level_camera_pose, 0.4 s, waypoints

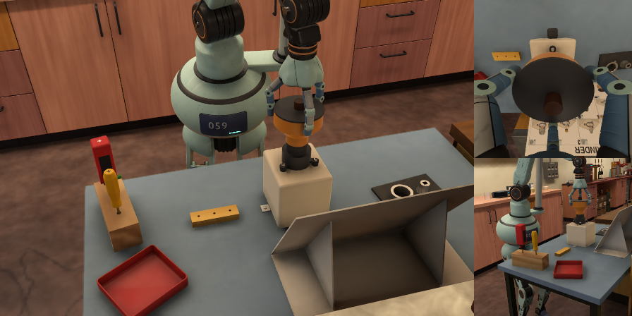R 121 611 948, 0 100 0, 95 0 -31, 108, tips 0 -63 146, 53 31 147, -53 31 147. Base. Camera 886, -2 61 79, 100 3 0
R530653487500600500595500469108t500500500i500500500m500500500 B500500500

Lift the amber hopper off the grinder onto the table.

R530650487500600500595500469090t500520500i473484498m527485498
